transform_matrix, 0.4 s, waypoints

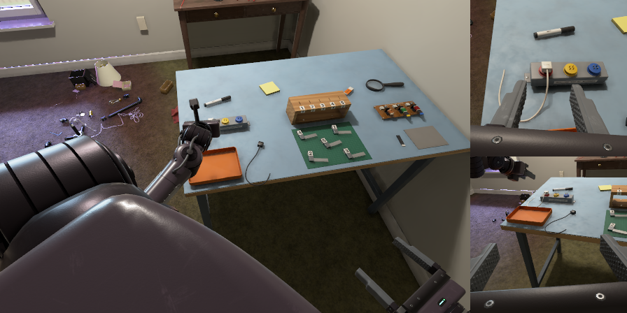R 414 -76 270, 24 94 -23, 97 -25 -2, 110. L 478 547 183, 61 57 -56, 70 -71 5, 47. Camera 107 51 818, 43 41 -81, 69 -72 0
right matrix: 0.077 0.968 0.238 0.414 0.220 -0.249 0.943 -0.076 0.972 -0.021 -0.232 0.270; gripper: 0.110
left matrix: 0.369 0.704 0.606 0.478 0.420 -0.708 0.567 0.547 0.829 0.045 -0.557 0.183; gripper: 0.047

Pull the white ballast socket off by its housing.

right matrix: 0.076 0.968 0.237 0.415 0.220 -0.248 0.943 -0.076 0.973 -0.020 -0.232 0.270
left matrix: 0.376 0.811 0.448 0.551 0.523 -0.585 0.620 0.612 0.765 0.001 -0.644 0.098
